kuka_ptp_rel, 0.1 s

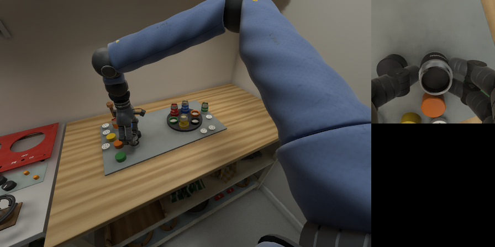R joints 114 13 -112 106 -68 18 21, 693 65 931, -1 1 -100, -94 34 1, 33, tips 0 -28 175, 15 29 177, -15 28 177. Torso joints 608. Base. Camera 138 -28 1434, 73 -23 -64, -30 -95 0

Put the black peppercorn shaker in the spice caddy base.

PTP_REL {A1 0.73, A2 1.11, A3 0.09, A4 0.31, A5 -0.47, A6 0.64, A7 -0.84}
GRIP(18.7)
